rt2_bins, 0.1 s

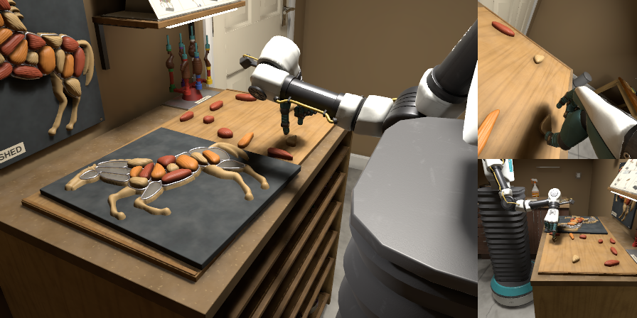R 422 -476 63, 0 0 -100, -14 -99 0, 35, tips 15 13 124, 15 81 126, 6 44 74, -10 40 66, -21 39 59. Base. Camera 87 412 471, 43 -77 -47, -88 -48 -1

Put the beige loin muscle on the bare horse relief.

0 128 129 127 128 128 123 155 128 128 128 128 128 128 128 128 128 128 128 128 128 128 128 128 128 128
